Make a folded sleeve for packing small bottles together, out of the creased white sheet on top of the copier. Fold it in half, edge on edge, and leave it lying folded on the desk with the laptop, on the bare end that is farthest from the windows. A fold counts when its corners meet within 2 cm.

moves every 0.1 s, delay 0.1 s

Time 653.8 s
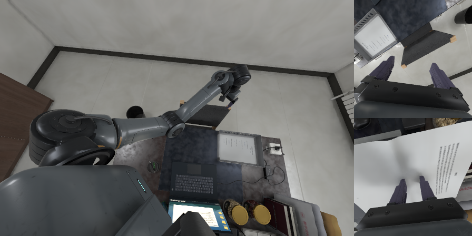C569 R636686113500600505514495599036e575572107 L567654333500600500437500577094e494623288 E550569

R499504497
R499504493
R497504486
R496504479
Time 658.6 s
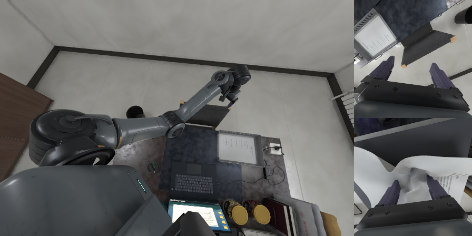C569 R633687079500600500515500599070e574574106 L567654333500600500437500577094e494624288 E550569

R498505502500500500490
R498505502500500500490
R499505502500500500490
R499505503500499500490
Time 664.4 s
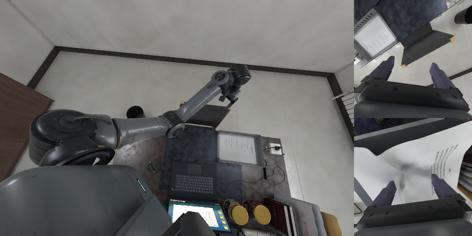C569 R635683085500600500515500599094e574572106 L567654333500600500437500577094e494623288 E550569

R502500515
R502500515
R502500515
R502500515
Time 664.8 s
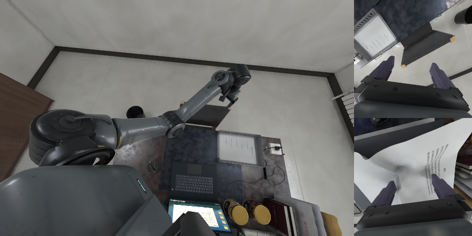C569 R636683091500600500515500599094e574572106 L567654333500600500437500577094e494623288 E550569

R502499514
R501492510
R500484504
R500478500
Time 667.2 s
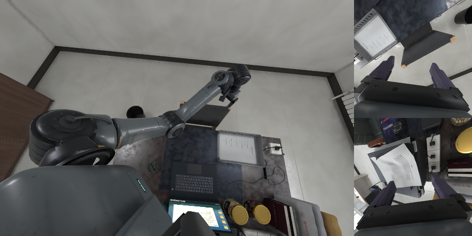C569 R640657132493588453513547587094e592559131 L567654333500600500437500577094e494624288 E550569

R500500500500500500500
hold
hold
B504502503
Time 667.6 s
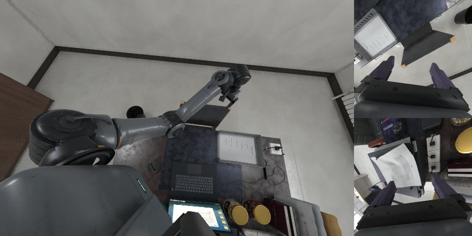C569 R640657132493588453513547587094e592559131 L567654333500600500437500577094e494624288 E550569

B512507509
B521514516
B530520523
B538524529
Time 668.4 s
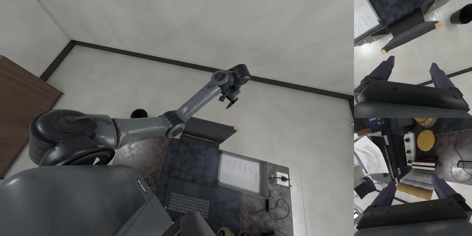C569 R640657132493588454513547587094e592559131 L567654333500600500437500577094e494624288 E550569

B554535542
B552534540
B548532537
B543528534
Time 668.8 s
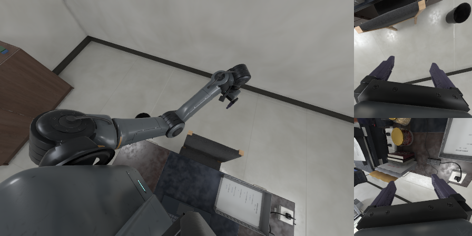C569 R640657132493588453513547587094e592559131 L567654333500600500437500577094e494624288 E550569

B537523529
B529518522
B520513515
B510507508
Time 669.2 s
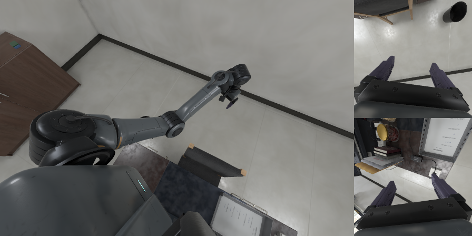C569 R640657132493588453513547587094e592559131 L567654333500600500437500577094e494624288 E550569

hold
hold
hold
hold
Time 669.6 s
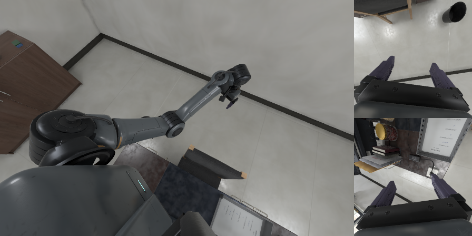C569 R640657132493588453513547587094e592559131 L567654333500600500437500577094e494624288 E550569

R500500501
hold
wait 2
R500501498
R501503495499499500500
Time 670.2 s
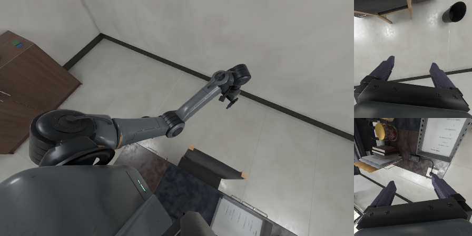C569 R640657132493588453513547587094e592559131 L567654333500600500437500577094e494624288 E550569

R502506492498498499500
R503507490498498499500e498506495
R503509486498497499500e497510492
R503510481497496499500e497510492
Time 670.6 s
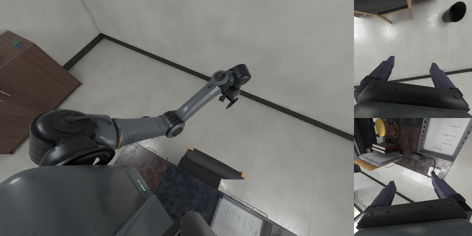C569 R641660127496587451511549586094e592562130 L567654333500600500437500577094e494624288 E550569

R504511478495496498500e497510492
R504511473494496497500e496512490
R504511468494496498500e494513488 Le500501500
R503509462493496498500e492513487
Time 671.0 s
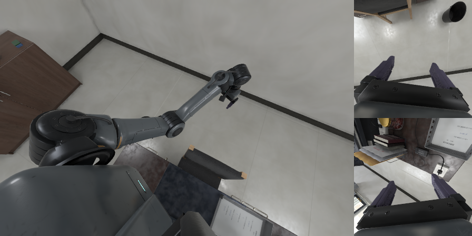C569 R642665115501583444507556582094e590567126 L567654333500600500437500577094e494623288 E550569

R503507457491495497500e492512487
R501505452489496497500e490511485
R498501447487497498500e489511484
R494497442487499497500e487508482
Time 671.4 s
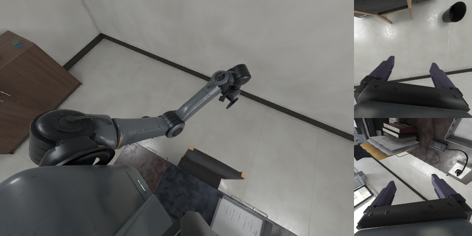C569 R642667095507572431504569573094e586572119 L567654333500600500437500577094e494624288 E550569

R489495438487502497500e485508481
R481494436488506496500
R472493435490511494500
R464493437492516492500
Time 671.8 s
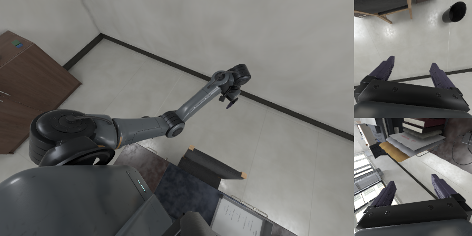C569 R634665067503559419514580558094e579574111 L567654333500600500437500577094e494624288 E550569

R457494440494519491500
R452495446495521490500
R451495452496521491500
R453494460497518493500
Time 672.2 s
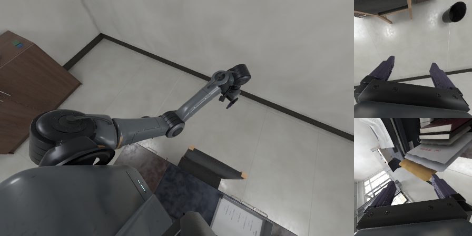C569 R613663043486552416542580543094e573573105 L567654333500600500437500577094e494624288 E550569

R456493467497514497500
R460492474497510501500e492493492
R465492479498507504500e496491496 Le499499500
R468491483499504506500e498490498 Le499501500
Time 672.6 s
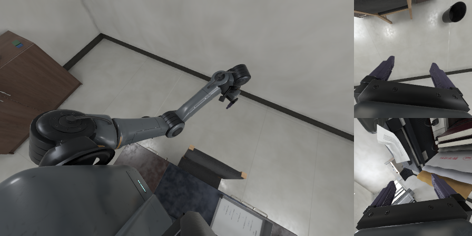C569 R596660031473549417549581532094e570570102 L567655333500600500437500577094e494624288 E550569

R467489483499503509500e498491497
R467486482498502510500e498489498 Le501501500
R474487486499500509500e498490498
R479489490499500508500e500492500 Le500500501
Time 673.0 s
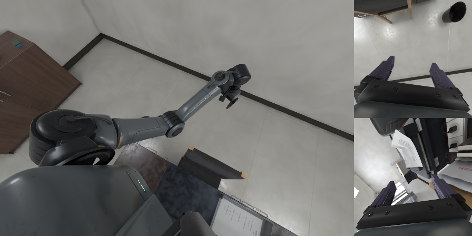C569 R583655025465544417538587530094e569565101 L567654333500600500437500577094e494624288 E550569

R480488490499501508500e501493502
R481487491499501508500e501494501
R484488492499501507500e500494501
R486489494499500506500e503493503
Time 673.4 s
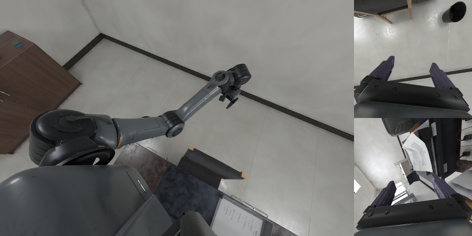C569 R575649021459538417528592528094e569562101 L567654333500600500437500577094e494624288 E550569

R487489495499500506500
R489490495500500506500
R491491496500500505500
R491491497499501504500e504496504
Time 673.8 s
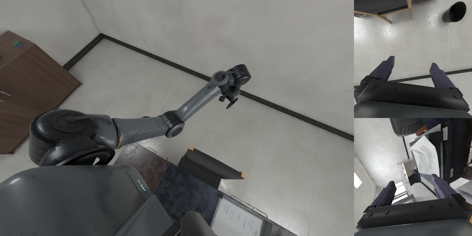C569 R570645019456534417521594528094e570560102 L567654333500600500437500577094e494624288 E550569

R492493498499501504500
R495494498500500503500
R497496499500500502500
R497496499500500502500
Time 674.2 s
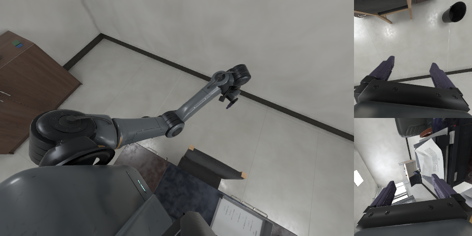C569 R567642018454532417516595527094e571559103 L567654333500600500437500577094e494624288 E550569

hold
R499499499
hold
hold
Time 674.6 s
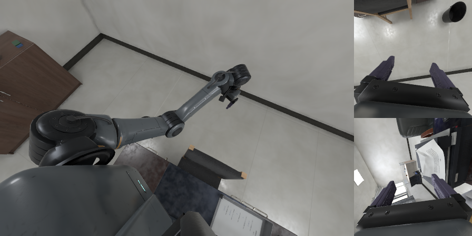C569 R566642018454531417515595527094e571558103 L567654333500600500437500577094e494624288 E550569

hold
R500502500 L500502500
R500506500e502507502 L500506500e501506499
R500513500e502513502 L500513500e502513499
R500519500e501519501 L500519500e501519500
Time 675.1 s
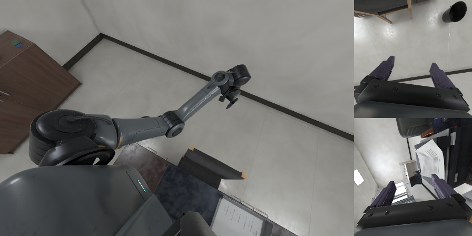C569 R566642018454531417515595527094e571558103 L567654333500600500437500577094e494624288 E550569

R500523500e500524500 L500523500e499522500
R500527500e500527499 L499527500e498523500
R500524500e500525500 L499524500e499521500
R500520500e500521500 L500520500e500520500
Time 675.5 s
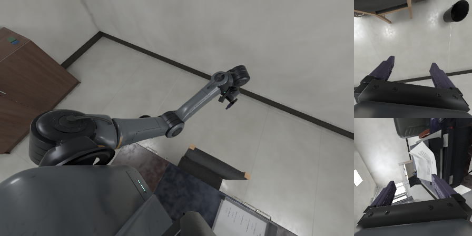C569 R566644018454531417515595527094e571560103 L566656333500600500437500577094e494624288 E550569

R500519500e500520500 L501519500e500520500
R500519500e500520500 L500520500e500520500
R500519500e500520500 L500519500e500520500
R500520500e500521500 L500520500e500520500
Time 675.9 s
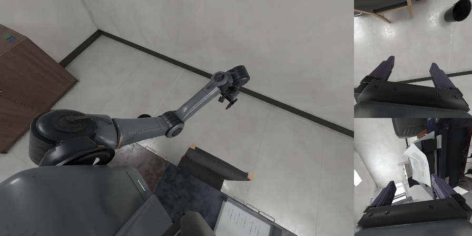C569 R566643018454531417515595527094e571560103 L567656333500600500437500577094e494624288 E550569

R500519500e500520500 L500519500e500520500
R500519500e500520500 L500519500e500520500
R501519500e500520500 L500520500e500520500
R500518500e500519501 L500518500e501519500
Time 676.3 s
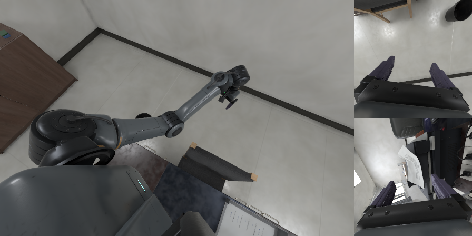C569 R566643018454531417515595527094e571560103 L567656333500600500437500577094e494624288 E550569

R500513500e501514501 L500513500e502518500
R500506500 L500506500e502510500
Le501503500
hold
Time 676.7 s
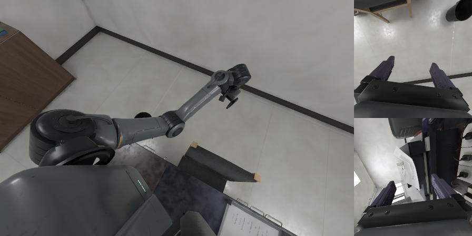C569 R566641018454531417515595527094e571557103 L567654333500600500437500577094e494623288 E550569

hold
L500501500
R500501500499500500460
R496505494497499502460
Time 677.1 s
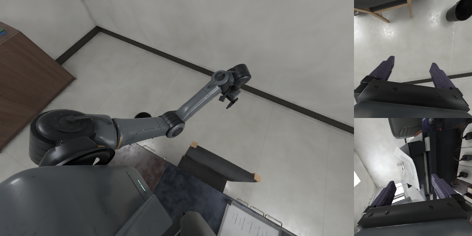C569 R566641018454531417515595527094e571558103 L567654333500600500437500577094e494623288 E550569

R489511485495497503460
R484515479493495504500
R484515478492494504500
R486513480493495503460
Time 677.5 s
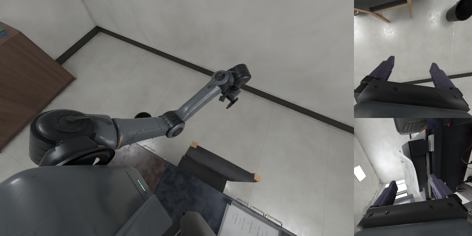C569 R560647010458520412508598518072e570569102 L567654333500600500437500577094e494623288 E550569

R487511481494496502460
R490508482496497502500
R492505484498499501500
R494502485
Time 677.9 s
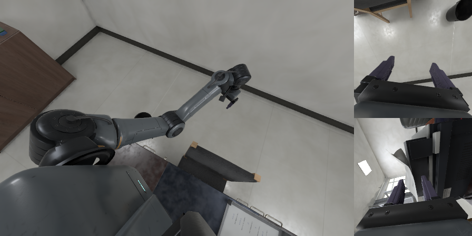C569 R556651002461513409505599512031e567579101 L567654333500600500437500577094e494623288 E550569

R495501486
R495502486
R494502486
R494501486
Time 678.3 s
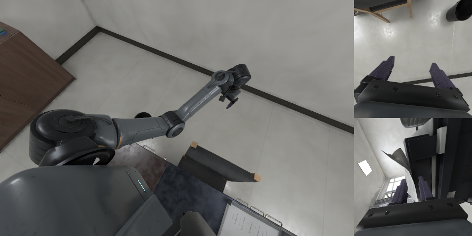C569 R553651000460513409505599512032e565583100 L567654333500600500437500577094e494623288 E550569

R495501486
R496501491
hold
hold
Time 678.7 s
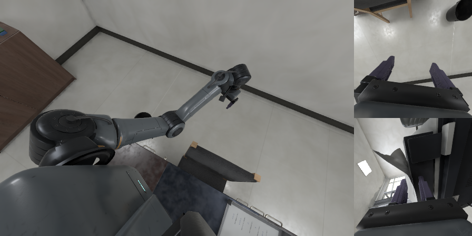C569 R551652000461513409505599512032e563585099 L567654333500600500437500577094e494623288 E550569

hold
R500500500500500500468
hold
hold
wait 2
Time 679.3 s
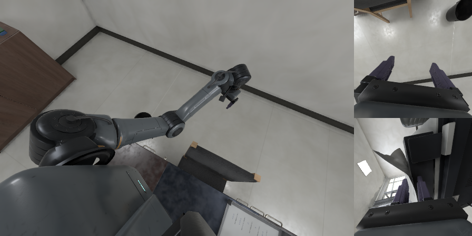C569 R551652000461513409505599512011e564585099 L567654333500600500437500577094e494623288 E550569

hold
hold
R501492501
R501482502499500500500
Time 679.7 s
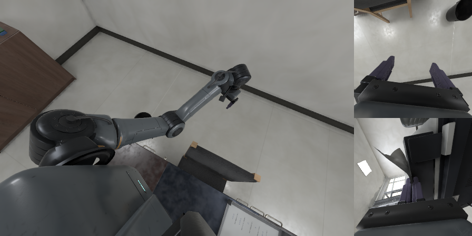C569 R551651000461513409505599512006e564584099 L567654333500600500437500577094e494623288 E550569

R502476502498500501500
R501476504498500501500
R502474506
R504470509
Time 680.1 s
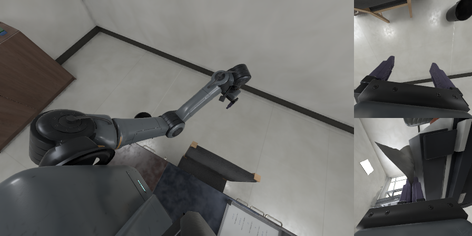C569 R552641000461511409504599510006e568573100 L567654333500600500437500577094e494623288 E550569

R505466512
R506464514
R506464515501501500500
R506465516
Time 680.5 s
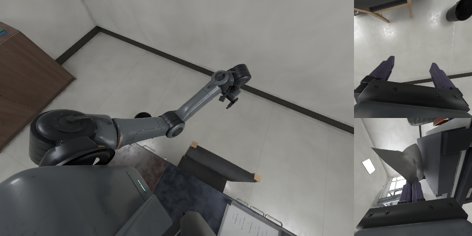C569 R554626000461511409504599510006e572555105 L567654333500600500437500577094e494623288 E550569

R507464516501500500500
R506464516
R506464515501500499500
R506465515
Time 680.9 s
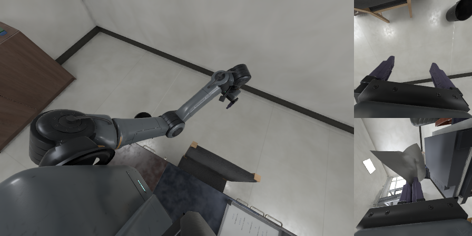C569 R557610006461513409504599512006e573538111 L567654333500600500437500577094e494623288 E550569

R505475511
R502490504
hold
hold
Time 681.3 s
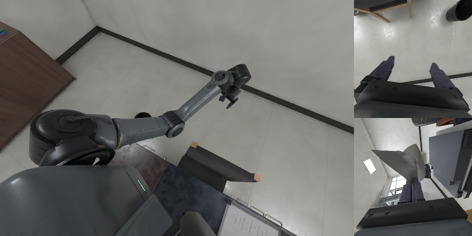C569 R559602009461513409505599512006e573532114 L567654333500600500437500577094e494623288 E550569

hold
hold
hold
hold
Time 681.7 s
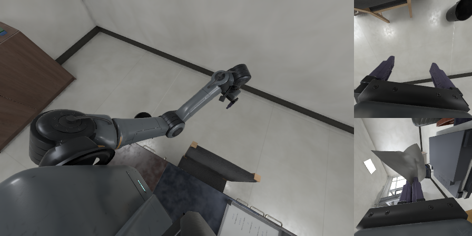C569 R559602009461513409505599512006e573533114 L567654333500600500437500577094e494623288 E550569

hold
hold
hold
hold
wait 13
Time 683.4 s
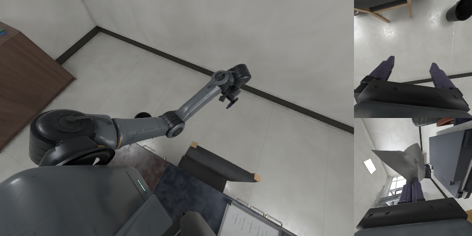C569 R559602009461513409505599512006e573533114 L567654333500600500437500577094e494623288 E550569

hold
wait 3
Re497499497
Re491498491
Re486497487
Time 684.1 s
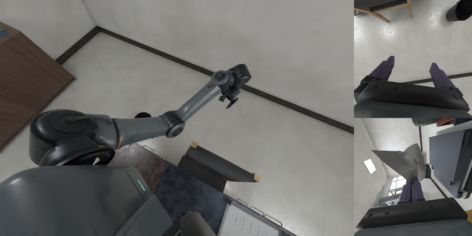C569 R559602009461513409505599512006e571532113 L567654333500600500437500577094e494623288 E550569

Re484497486
Re485498487
R500499500e485499487
Re485500487
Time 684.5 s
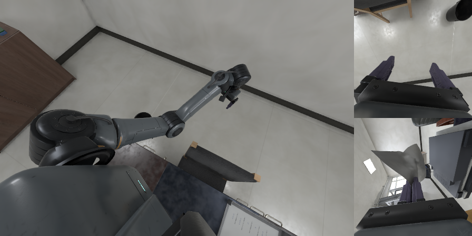C569 R559602009461514409505599512006e564531107 L567654333500600500437500577094e494624288 E550569

Re485501487
Re485502488
Re485503488
R499500499e485504488
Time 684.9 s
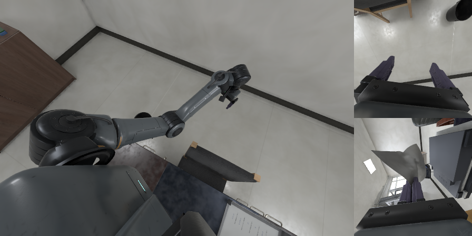C569 R559602010461513409505599513006e557532101 L567654333500600500437500577094e494624288 E550569

Re484504488
Re484506488
Re484507488
R503500501500499500500e487506490 L501498501501500499500
